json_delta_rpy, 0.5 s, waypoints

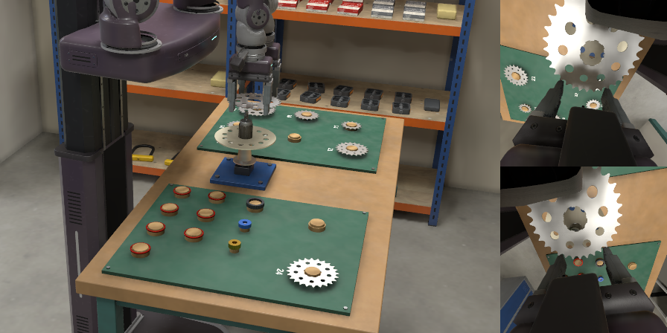R 277 -12 189, 1 0 -100, 99 15 1, 72. L 255 125 185, 0 2 -100, -99 -16 0, 74. Base. Camera 774 -1560 793, -27 86 -42, 95 32 4

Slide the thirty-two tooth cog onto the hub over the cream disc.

{"right": {"position": {"x": -8.3, "y": -35.0, "z": -11.5}, "rotation": {"roll": 0.2, "pitch": 0.1, "yaw": -0.5}, "grip": 0.75}, "left": {"position": {"x": -4.4, "y": -42.7, "z": -8.3}, "rotation": {"roll": -1.3, "pitch": -0.1, "yaw": -1.0}, "grip": 0.73}, "base": {"forward": -0.2, "left": -0.1, "turn_left": 0.0}}
